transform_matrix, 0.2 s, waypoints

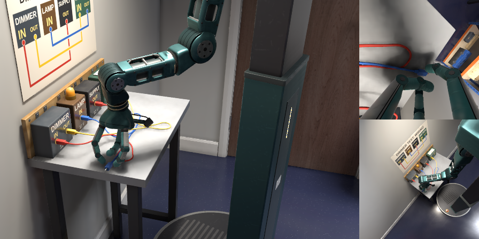R 234 303 19, -10 42 -90, -20 88 43, 30, tips 0 22 124, 21 12 153, -20 12 152. Base. Camera -400 1049 672, 43 -77 -47, -87 -50 3
matrix: -0.975 -0.198 -0.096 0.234 -0.220 0.882 0.417 0.303 0.002 0.428 -0.904 0.019; gripper: 0.030; thumb: 0.000 0.022 0.124; index: 0.021 0.012 0.153; middle: -0.020 0.012 0.152
base: 0.000 0.000 0.000

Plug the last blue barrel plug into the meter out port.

matrix: -0.976 -0.199 -0.094 0.234 -0.220 0.882 0.417 0.303 0.000 0.427 -0.904 0.013
